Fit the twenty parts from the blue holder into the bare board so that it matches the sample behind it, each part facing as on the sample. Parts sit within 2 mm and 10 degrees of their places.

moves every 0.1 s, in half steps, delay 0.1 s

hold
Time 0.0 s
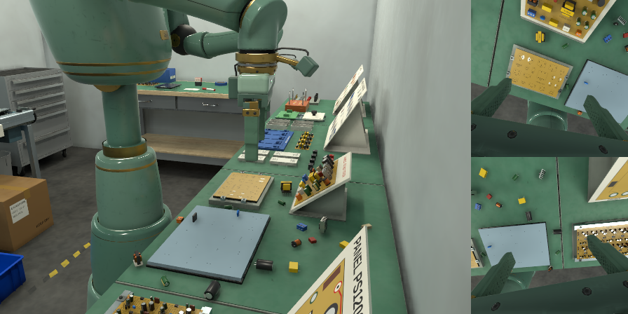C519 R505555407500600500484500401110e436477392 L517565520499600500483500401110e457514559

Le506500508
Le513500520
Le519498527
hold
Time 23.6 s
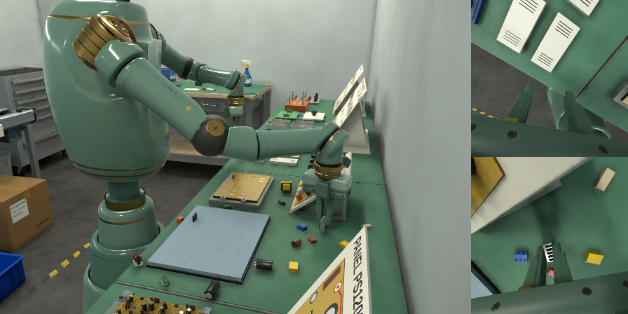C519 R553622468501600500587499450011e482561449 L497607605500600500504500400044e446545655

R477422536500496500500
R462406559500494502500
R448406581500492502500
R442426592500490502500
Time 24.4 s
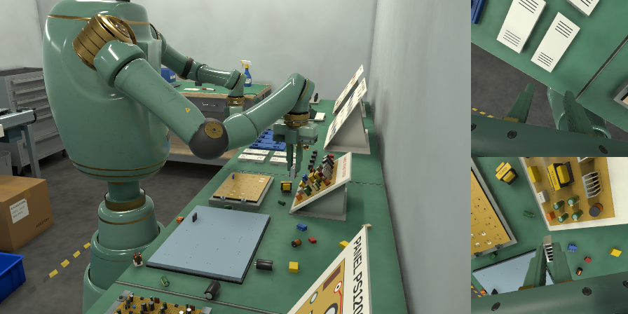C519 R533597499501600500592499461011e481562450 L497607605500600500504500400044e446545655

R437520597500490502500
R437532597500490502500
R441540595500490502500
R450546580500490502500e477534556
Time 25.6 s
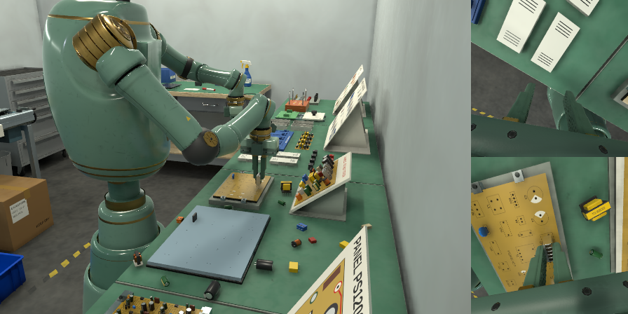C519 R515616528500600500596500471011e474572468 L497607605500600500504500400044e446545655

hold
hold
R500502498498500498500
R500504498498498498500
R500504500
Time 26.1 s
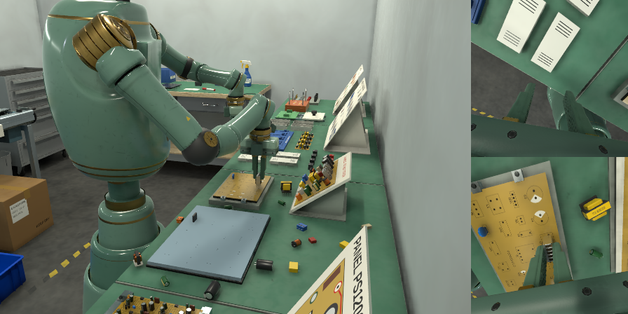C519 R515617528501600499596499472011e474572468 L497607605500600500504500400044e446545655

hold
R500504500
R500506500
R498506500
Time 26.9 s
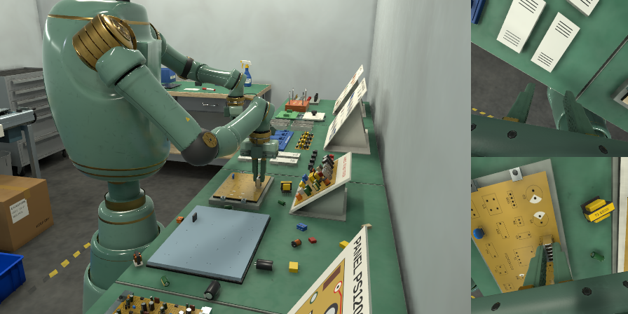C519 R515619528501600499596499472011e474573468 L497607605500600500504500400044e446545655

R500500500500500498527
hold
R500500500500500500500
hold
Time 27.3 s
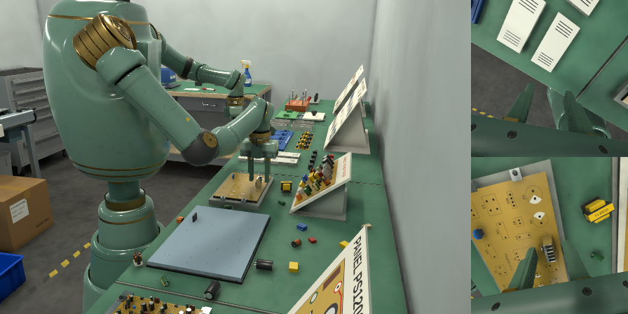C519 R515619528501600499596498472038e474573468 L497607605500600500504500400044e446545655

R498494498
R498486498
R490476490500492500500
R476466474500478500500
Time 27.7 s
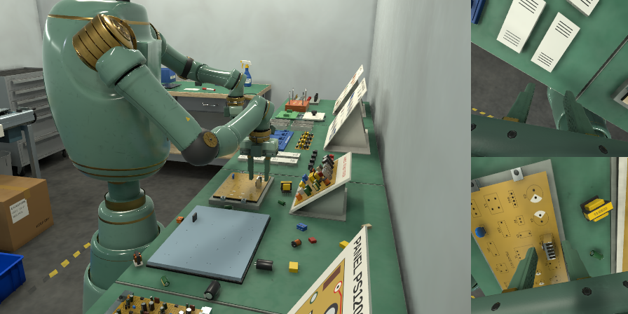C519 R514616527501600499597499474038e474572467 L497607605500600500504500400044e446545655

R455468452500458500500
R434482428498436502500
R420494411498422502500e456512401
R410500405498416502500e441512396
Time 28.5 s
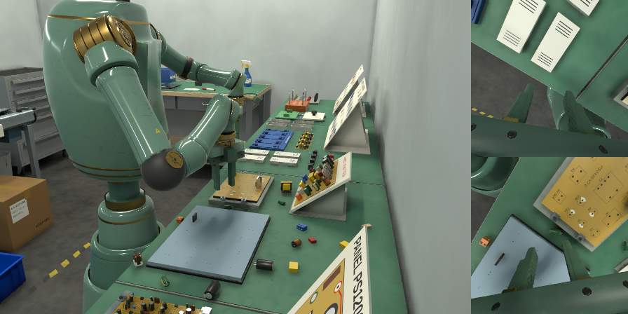C519 R484612494502600500572499569038e454573429 L497607605500600500504500400044e446545655

R418504413498420502500
R432510429498434502500
R453522451498456502500
R476534472500476502500
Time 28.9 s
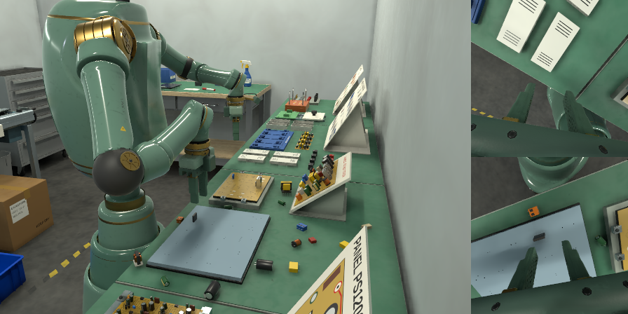C519 R470614479501600500533499594038e438567413 L497607605500600500504500400044e446545655

R491536488
R497526497500498500500
R498514500
hold
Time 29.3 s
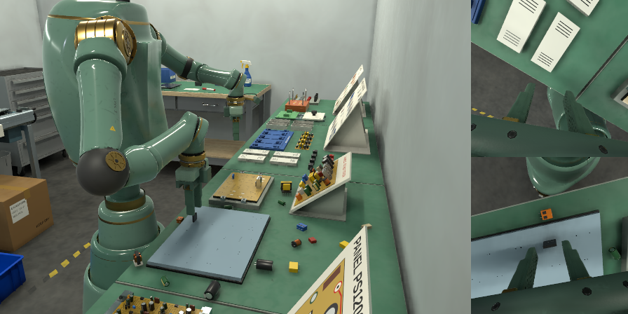C519 R469620477500600501529499596038e434567413 L497607605500600500504500400044e446545655

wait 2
R500500500
R500502500
R500506500
R500510498
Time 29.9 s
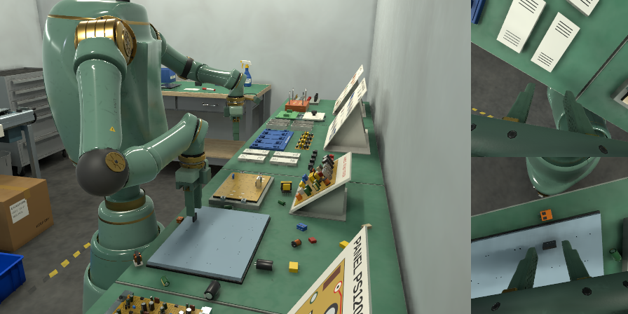C519 R469621477500600501529499596038e434567413 L497607605500600500504500400044e446545655

R500510498
R500510500
R500510502
R500510500
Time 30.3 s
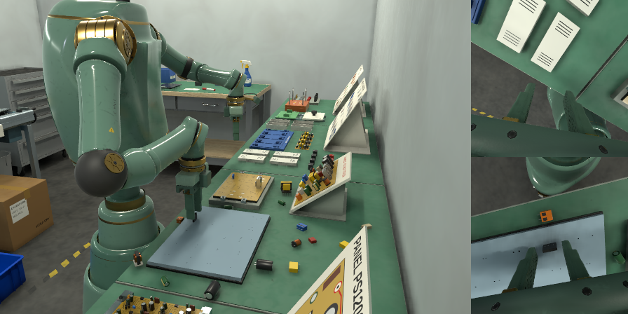C519 R469623477500600501529499596038e433568413 L497607605500600500504500400044e446545655

R500510498500500498500
R500510500
R500506500
hold
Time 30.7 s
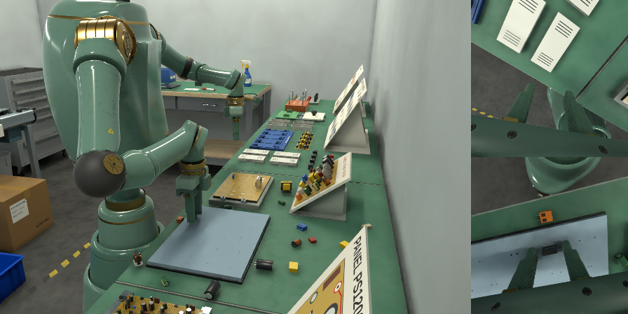C519 R469625477501600500529499596038e432568414 L497607605500600500504500400044e446545655

hold
R500500500
hold
R498500500500500500482
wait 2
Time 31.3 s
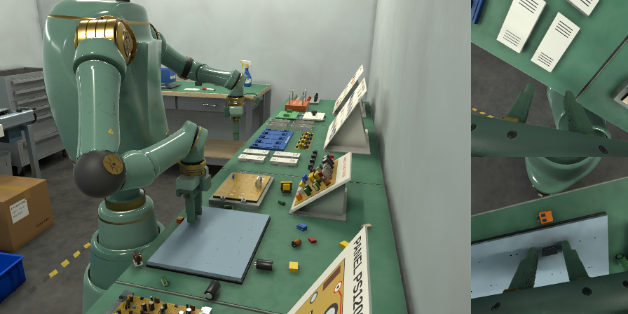C519 R469625477501600500529499596021e432568414 L497607605500600500504500400044e446545655

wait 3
R500492500500500500492
R502480502e502500500
R506464509e513502505
R513454522e530508514
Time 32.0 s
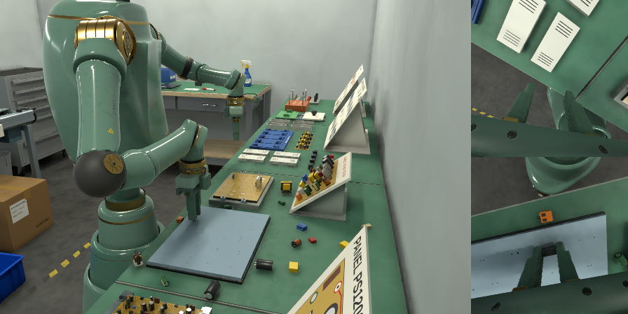C519 R469622477501600500529499596021e433568414 L497607605500600500504500400044e446545655

R527462547e552526540
R542480571e568540567
R554492591e576542588
R560496600e578534598
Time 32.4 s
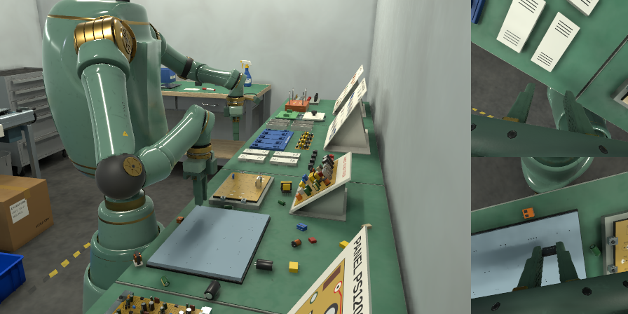C519 R476616489501600500529500596021e446575426 L497607605500600500504500400044e446545655

R563498603e573526603
R561500602e565518603
R561500604e557508604
R561500603e549502606
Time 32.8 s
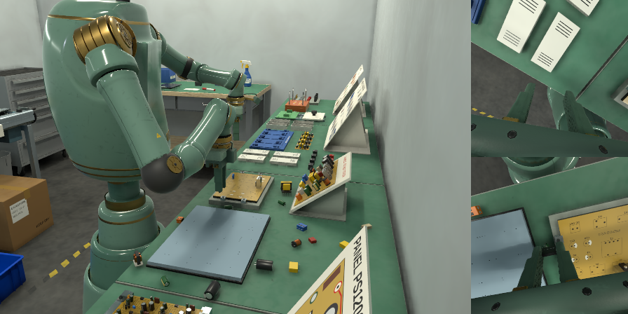C519 R489616510500600500529500596021e461578448 L497607605500600500504500400044e446545655

R561498603e543496605
R561500603e538488609
R563500603e533480607
R560500598
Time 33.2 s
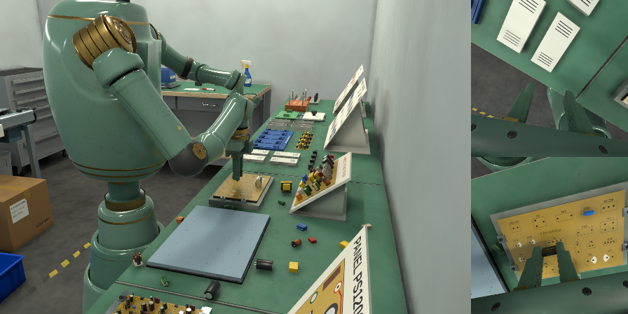C519 R502616532500600499529501596021e470576471 L497607605500600500504500400044e446545655

R551500583
R541502565
R525512540
R510520516
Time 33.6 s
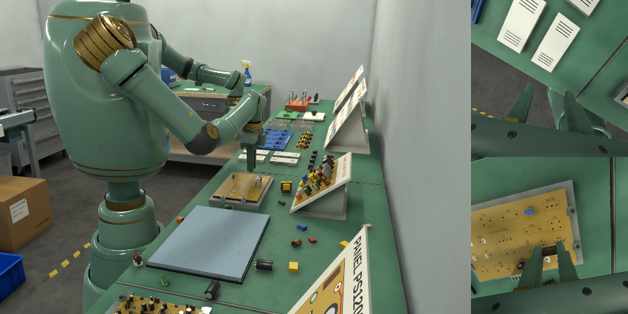C519 R511616548500600499529501596021e475569486 L497607605500600500504500400044e446545655

R502520502
R500516498
hold
hold
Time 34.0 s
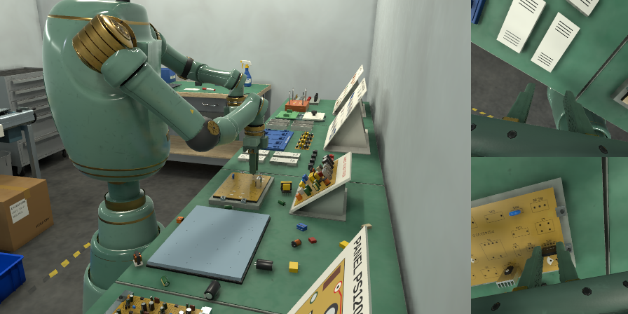C519 R512620549501600500529500596021e474570486 L497607605500600500504500400044e446545655

hold
R500500500
R500502500
R500504500
hold
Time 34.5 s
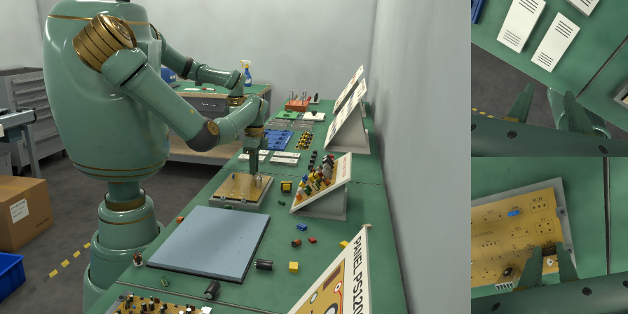C519 R512620549501600500529500596021e474570487 L497607605500600500504500400044e446545655

R498504500
R500504500
R500506500
R500506500
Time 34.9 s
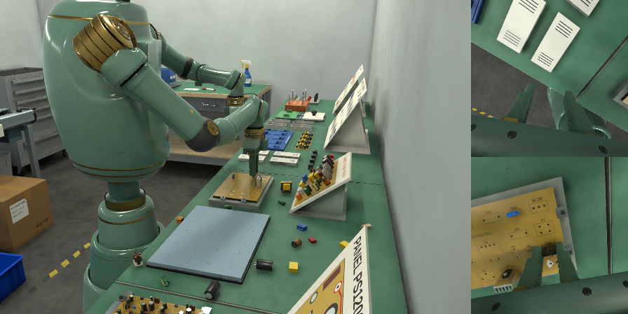C519 R512621549501600500529500596021e474570487 L497607605500600500504500400044e446545655

R500506500
R500504500
hold
hold
R500500500
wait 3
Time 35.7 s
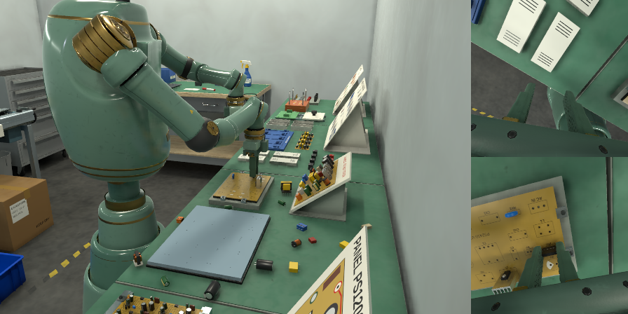C519 R512622549501600500529500596021e474570487 L497607605500600500504500400044e446545655

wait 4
R500500500500500500515
R500500500500500500504
R500498500
R498490500
R498480500500502500500
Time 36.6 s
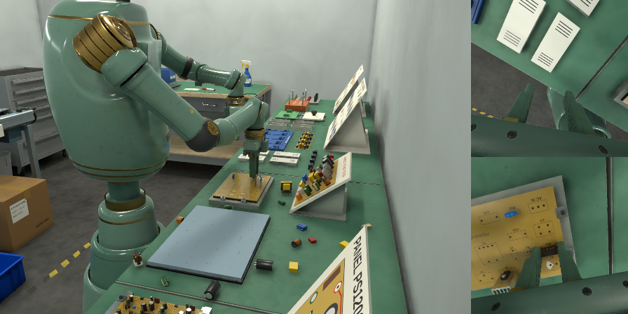C519 R512622549501600500529500596025e474570487 L497607605500600500504500400044e446545655

R502464498500510498500
R507454494500522500500
R516462488500548500500
R521478483500572500500
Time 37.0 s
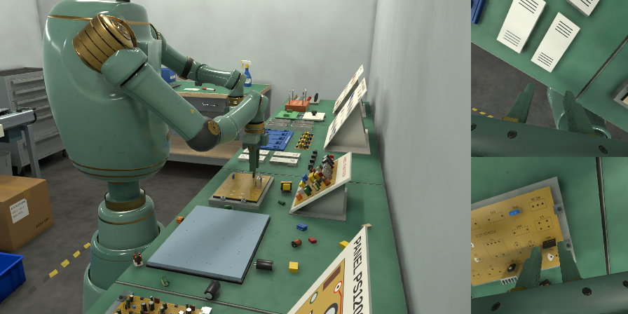C519 R513614548501600500540499592025e475569486 L497607605500600500504500400044e446545655

R526492478500590500500
R529498475500598500500
R530500477500602500500
R530500477500602500500
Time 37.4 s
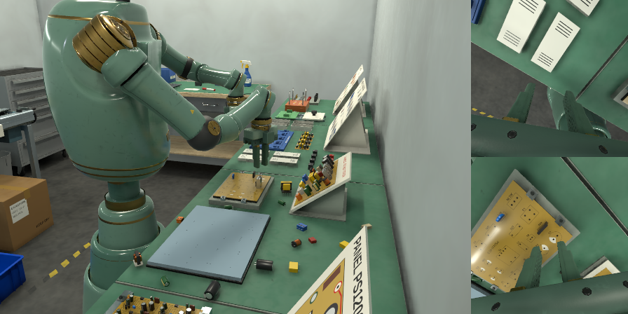C519 R519613544501600500587499549025e475569486 L497607605500600500504500400044e446545655

R530500477502602500500
R531500475500604500500
R531498475500602500500
R532498477500602498500
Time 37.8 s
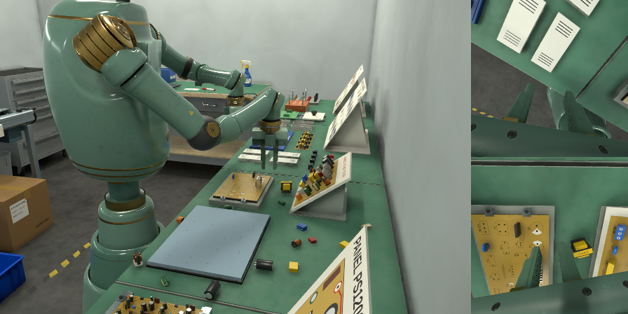C519 R525613539500600500597500476025e475569487 L497607605500600500504500400044e446545655

R530498477500602498500
R529498475500602500500
R529498475500600500500
R530500477500598500500
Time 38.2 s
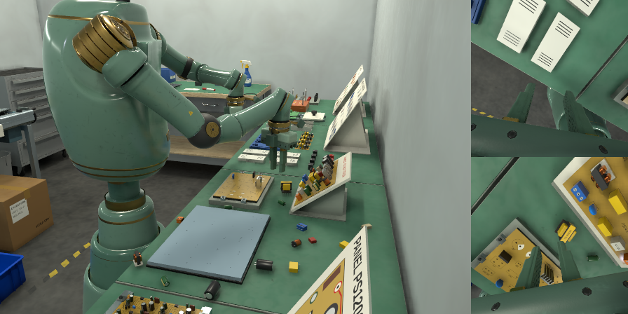C519 R532613534500600500556500417025e475568489 L497607605500600500504500400044e446545655

R525502482500582498500
R517506486500562498500
R510518490500536500500
R503528495500516500500
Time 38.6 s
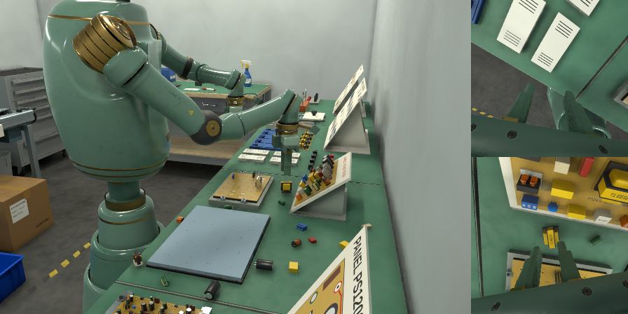C519 R537614531500600500505500400025e476566491 L497607605500600500504500400044e446545655

R502526498
R500516500
R500506500
R498502500
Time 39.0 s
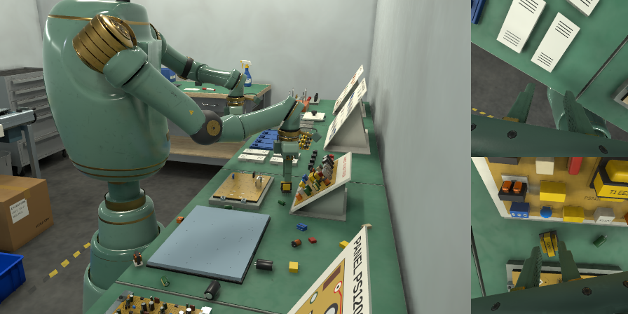C519 R537619530500600500501500400025e476566490 L497607605500600500504500400044e446545655

hold
hold
hold
R500498498500500500517
R500500500
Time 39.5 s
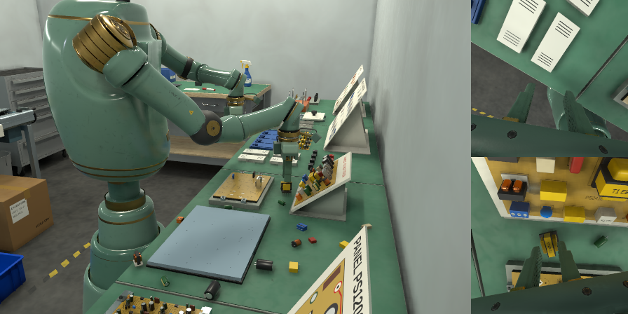C519 R537619530500600500502500400026e476566490 L497607605500600500504500400044e446545655

hold
R498502500
R498504498
R500506498
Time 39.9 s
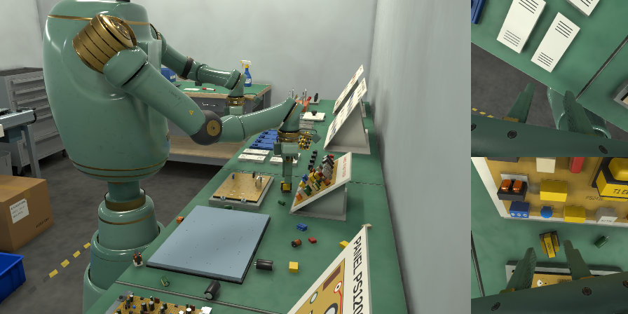C519 R537620530500600500502500400042e476567490 L497607605500600500504500400044e446545655

R500506500
R500506500
R498508500
R500508498
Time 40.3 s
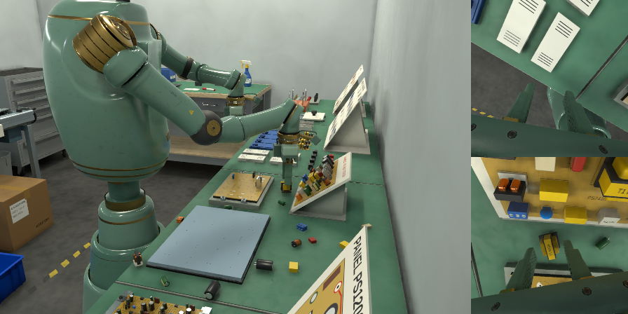C519 R537621531500600500502500400042e476567490 L497607605500600500504500400044e446545655

R500508500
R500508500
R498508500
R498510500
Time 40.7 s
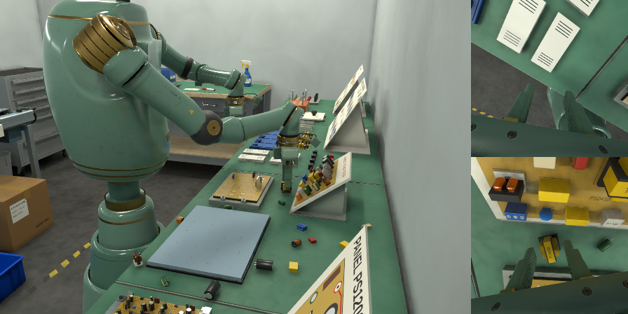C519 R537623530500600500502500400042e476566490 L497607605500600500504500400044e446545655

R500510500
R500508500
R500508500
hold
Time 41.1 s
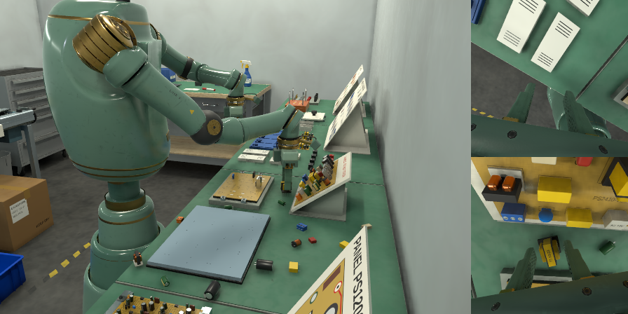C519 R537625531500600500502500400042e476566490 L497607605500600500504500400044e446545655

R500502498
hold
hold
R498498500500500500476
hold
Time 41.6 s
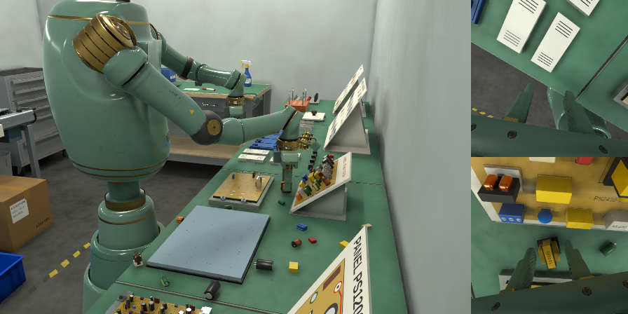C519 R537626530500600500502500400030e476566490 L497607605500600500504500400044e446545655

R500500500
R500500500
hold
hold
R500494500
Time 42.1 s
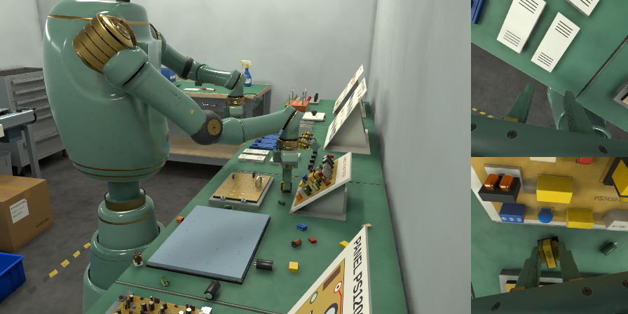C519 R537626530500600500502500400025e476566490 L497607605500600500504500400044e446545655

R498484500500496500500
R494460499500480500500
R489438498500462500500
R481424498500438500500
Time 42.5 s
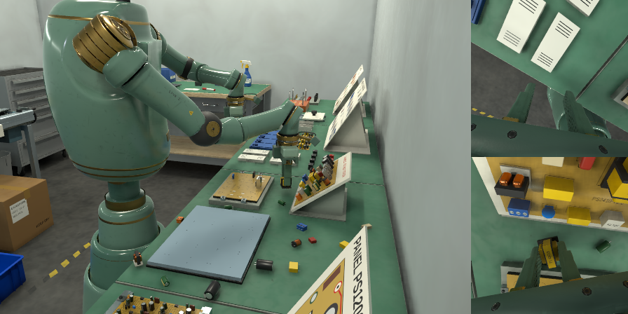C519 R536618530501600500515500401025e475568489 L497607605500600500504500400044e446545655

R477422499500418500500
R473440498500404502500
R473462498498400502500
R471482498498398500500
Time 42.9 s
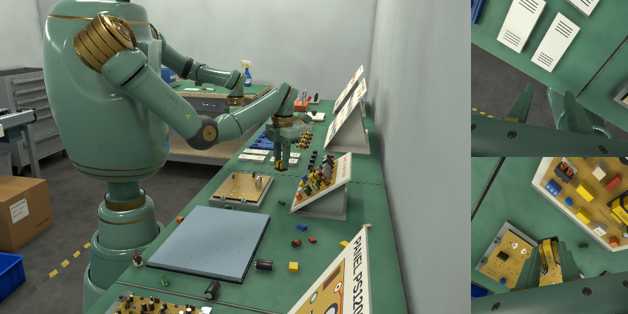C519 R531606530500600501571500430025e474570488 L497607605500600500504500400044e446545655

R473492498498398500500
R471500496500398500500
R471500496500398502500
R471500498500398502500
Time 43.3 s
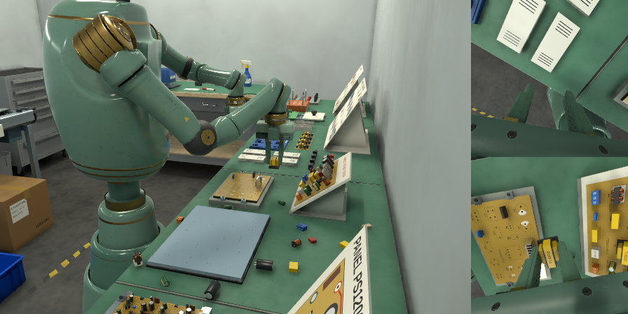C519 R525605529501600501600499496025e472572483 L497607605500600500504500400044e446545655

R473498500500398500500e517494453
R473500498500400500500e528486441
R472500496500400500500e527482445
R471498496500398502500e516488460
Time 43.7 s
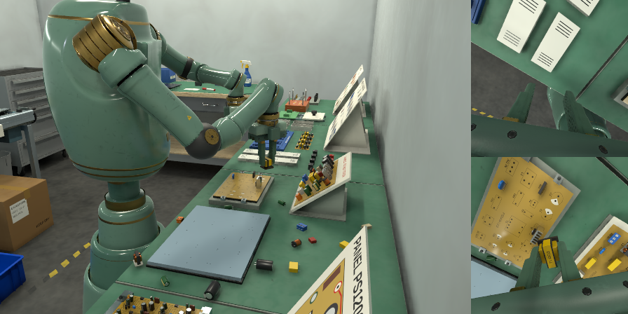C519 R520605529501600500577499564025e476570473 L497607605500600500504500400044e446545655

R471498498500400502500
R471498498500400500500e503496477
R473500498500398500500e505494474
R473498498500398500500e502498481
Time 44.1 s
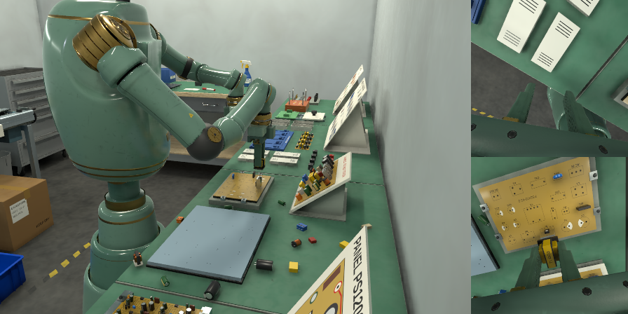C519 R514605528501600500514500599025e477569467 L497607605500600500504500400044e446545655

R473498498500400502500e497504486
R473498498500400500500e502496481
R473500498500400500500
R472504496500400500500
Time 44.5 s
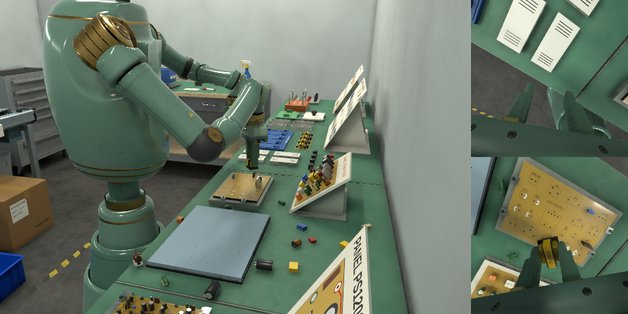C519 R508605528501600500444500583025e477569464 L497607605500600500504500400044e446545655

R472512496500404500500
R477528499500416500500
R482542500500436500500e464532506
R487550499500460500500e461534508
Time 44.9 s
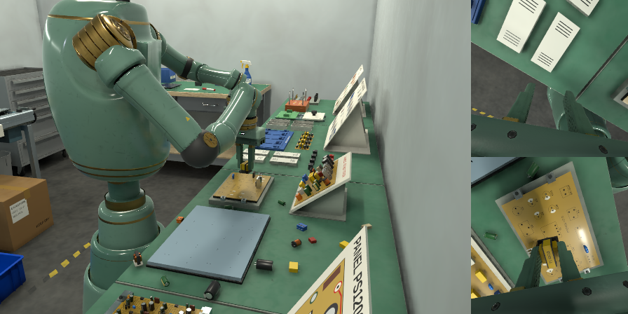C519 R504611528500600501407500537025e472574463 L497607605500600500504500400044e446545655

R493548497500482500500
R498536500
R500520500
hold
